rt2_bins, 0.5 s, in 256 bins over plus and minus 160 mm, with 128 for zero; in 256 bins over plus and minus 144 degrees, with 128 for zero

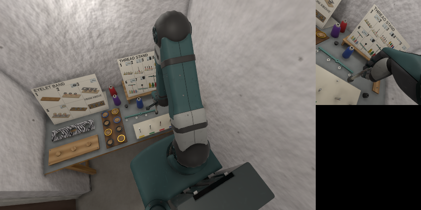R 446 -61 236, 0 0 -100, 98 -19 0, 6, tips 15 34 125, 21 56 126, 4 54 125. Base. Camera 1 143 1021, 46 -23 -86, -44 -90 0

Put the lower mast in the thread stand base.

0 122 152 83 128 128 132 255 128 128 128 128 128 128 128 128 128 128 128 128
